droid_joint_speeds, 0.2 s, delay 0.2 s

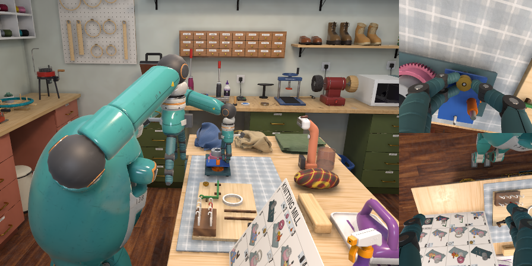R joints 118 88 -59 117 130 -112 -23, 306 -257 1219, 0 0 -100, 0 100 0, 126, tips 0 -75 146, 12 74 147, -12 74 147. L joints 85 95 -79 100 -79 79 -53, 438 441 958, 0 0 -100, 23 -97 0, 16, tips 0 17 144, 12 -16 146, -12 -16 146. Torso joints 468. Base. Camera 435 -990 1540, -9 95 -30, 100 9 1

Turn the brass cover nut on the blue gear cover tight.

[0.00, 0.00, 0.00, 0.00, 0.00, 0.00, 0.00, 0.00, 0.000, 0.000, 0.000, 0.000, 0.000, 0.000, 0.000, 0.000, 0.000, -0.12, 0.01, 0.15, 0.01, 0.00, 0.04, -2.08, 0.99, 0.000, 0.001, -0.003, 0.000, 0.000, 0.000, 0.000, 0.000, 0.000, 0.000, 0.000, 0.000, 0.00]
